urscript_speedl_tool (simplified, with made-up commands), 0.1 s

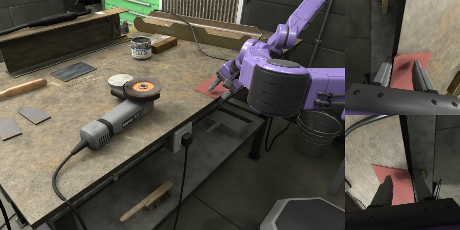R 289 479 956, -49 84 25, 63 54 -56, 43. L 163 481 818, -39 85 36, -63 -53 56, 43. Camera 1350, 1 58 82, 100 -1 0

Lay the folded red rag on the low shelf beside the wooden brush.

right: speedl(in_tool([-0.008, 0.009, -0.033, -0.06, 0.02, 0.00]), a=5)
right: rq_move(179)
left: speedl(in_tool([0.003, -0.012, -0.031, 0.03, 0.01, -0.04]), a=5)
left: rq_move(177)
